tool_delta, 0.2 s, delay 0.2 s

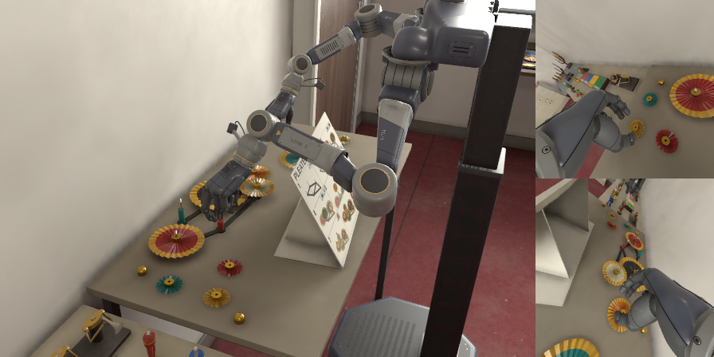R 47 774 1610, -1 100 0, -60 0 -80, 34, tips 15 22 124, 24 71 125, 6 71 125, -10 40 66, -21 39 59. L -111 732 1092, -1 100 0, 83 0 56, 34, tips 15 -22 125, 24 -71 125, 7 -71 125, -10 -40 66, -21 -39 60. Base. Camera 1735, 0 50 86, 100 0 0

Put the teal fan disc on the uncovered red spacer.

R492400522501500508501t500500500i500500500m500500500r500500500l501500499 L500501499500500500499t500500500i500500500m500500500r500500500l500500500 B500500500
